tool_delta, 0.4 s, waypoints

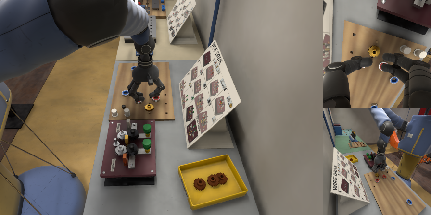R -64 663 726, -2 100 -1, -97 -2 -26, 22, tips 0 -23 159, 15 22 160, -15 22 160. Base. Camera 730, 0 71 71, 100 -1 0

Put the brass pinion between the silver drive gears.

R499490552502499490501t500500500i500500500m500500500 B500500500
